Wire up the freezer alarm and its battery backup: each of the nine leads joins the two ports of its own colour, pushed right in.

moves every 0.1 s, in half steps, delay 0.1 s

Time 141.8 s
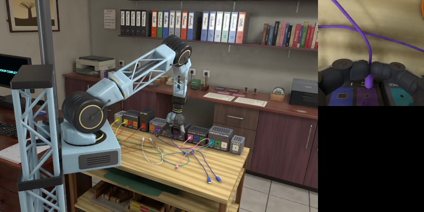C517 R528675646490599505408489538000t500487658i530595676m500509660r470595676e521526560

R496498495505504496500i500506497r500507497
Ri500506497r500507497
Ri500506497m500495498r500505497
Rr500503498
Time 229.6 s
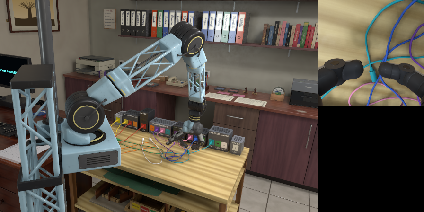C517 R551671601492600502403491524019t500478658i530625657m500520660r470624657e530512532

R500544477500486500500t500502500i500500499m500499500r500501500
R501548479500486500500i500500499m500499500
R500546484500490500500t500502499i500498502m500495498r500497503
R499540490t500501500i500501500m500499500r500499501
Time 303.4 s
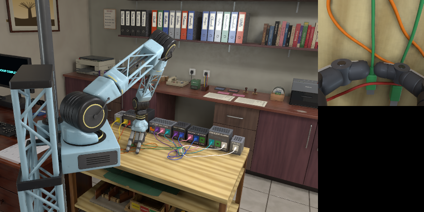C517 R477685637500600499470499405004t500486657i530621660m500514660r470625657e504523575

Rt500501499i500501499m500495498r500497502
Rt500503498i500497503m500493496r500493506
Ri500493506m500493497r500489509
R501502502i500492506r500488510
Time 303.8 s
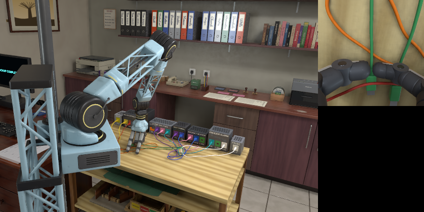C517 R476685636499600498470498405002t500487656i530619662m500512658r470623658e505523574

R501494502i500491507r500488510
R497490505i500492506m500494498r500488509
R493486506i500493505r500489508
R491484505t500503499
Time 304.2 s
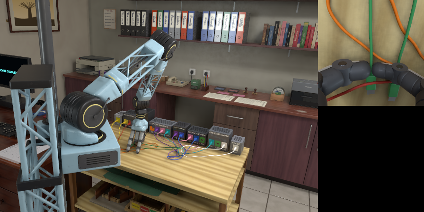C517 R476684637499600498470498405001t500487656i530612668m500511659r470616664e505522574

R491482505m500494497r500492505
R494474502t500503499i500499501m500496498r500492505
R496462501t500501500m500498499
R500466500i500503498r500497501
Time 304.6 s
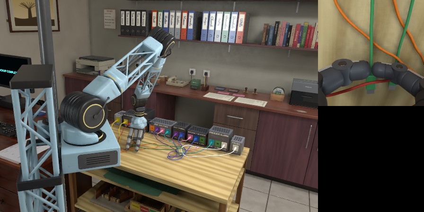C517 R475678637500600500470500405001t500487657i530608670m500511659r470605672e503517572

Ri500505496r500501499
hold
Ri500505496
hold
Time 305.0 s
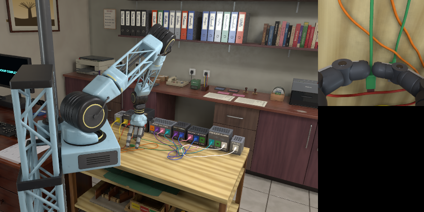C517 R475676637500600500470500405001t500487657i530608670m500511659r470605671e503516571

R504486499500504500500
R510466497500510500500r500502499
R521444494500518500500
R531432492498526501500
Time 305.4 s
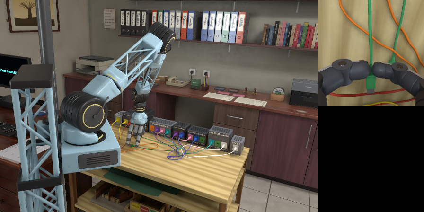C517 R477670637500600500463500407001t500487657i530609670m500511659r470607670e503512568

R547426489498534499500t500502499m500497498
R562426485496538499500i500504497m500496498r500498501
R579438478496538501500t500503499i500503498m500495498r500496502
R593456477496540501500i500501499r500495503
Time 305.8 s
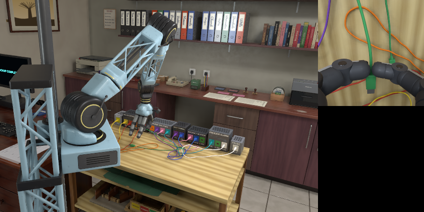C517 R487657635501600498443499418001t500487657i530609670m500511659r470606671e503504560

R600474473496540501500t500504498m500494497r500494503
R600486473496540501500i500499500m500493496r500494503
R602496472496538501500i500501499m500494497r500495503
R604500471498538499500r500495502
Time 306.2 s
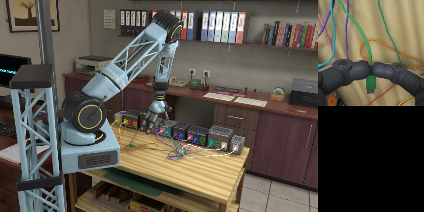C517 R507651629499600495422496437000t500487657i530604673m500511659r470600674e509501550

R604500471498540499500t500503499i500505497m500496498r500497501
R602500472498540501500t500502499i500507495m500497498r500501499
R604500471496538501500i500507495m500496498r500504498
R604500471496538501500t500503499m500495498r500503499
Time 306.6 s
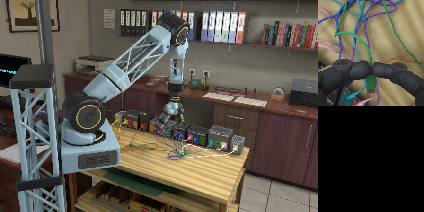C517 R528652623497600494408495461001t500487657i530606672m500511660r470597675e515503545

R602500472498540501500t500502499m500496498r500501500
R604500470498540501500i500507496r500502499
R604500471498538501500t500503499
R604500471498538501500i500505497m500495497r500500499
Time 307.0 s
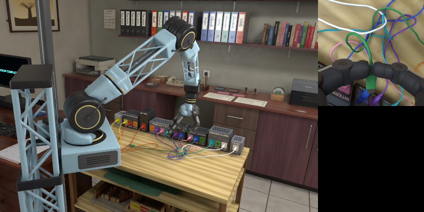C517 R552652617493600493401493492001t500487657i530609669m500511660r470600674e523509539

R603506474498540501500t500504498i500499501m500494497r500497501
R603514476499540502500i500495503
R599528481501538502500t500503499i500499500m500495498r500502500
R594542487500538500500i500503498r500505498
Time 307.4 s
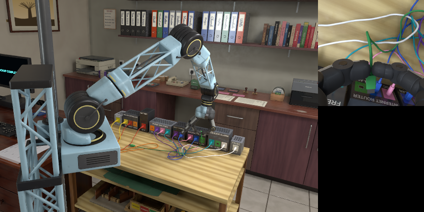C517 R574655612489599495403491521000t500487658i530607671m500511660r470599674e531517536

R579552495498534501500i500502499r500507497
R565560501498526501500r500505497
R549560505500516500500i500503498r500504497
R535556507
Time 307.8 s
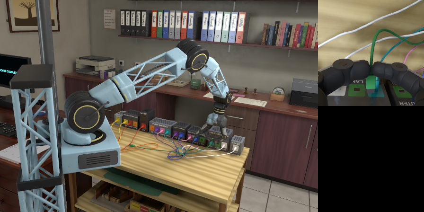C517 R588666611487599496409490540000t500487658i530610669m500511660r470605671e537532539

R523544508501502498500
R514534506i500503498r500502499
R507520504i500501499r500501500
Rt500502499m500496498r500498501
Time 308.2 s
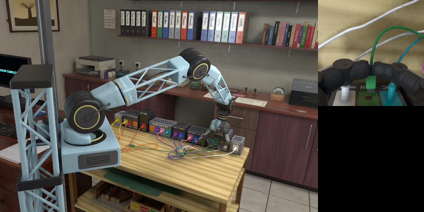C517 R592674613488599496409490541000t500487658i530614666m500511660r470608669e539540541

Rr500498501
Rr500499500
hold
R502500499502500499500i500504497r500501499
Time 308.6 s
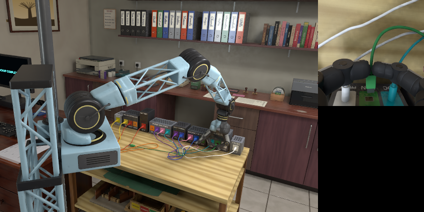C517 R592674613488599496409490540000t500487658i530611669m500511660r470606670e539540541

R504500505510500491500
R507500511517502485500
R506500513513502486500
R505504511t500503498i500502498m500495497r500499501
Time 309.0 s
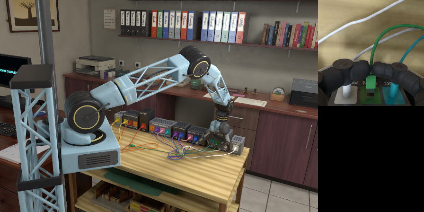C517 R593674615495600504409494541000t500487658i530612668m500511660r470606670e539535539

Ri500501499m500496498r500498502
R501502502t500502499i500502498r500499501
R500498500i500505497
Rr500501499
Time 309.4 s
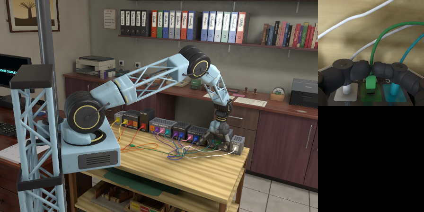C517 R593675616496600505409495541000t500487658i530608670m500511660r470605671e539536540

hold
R501502502501500504500
R503504503504500507500i500499500r500501500
R504506505
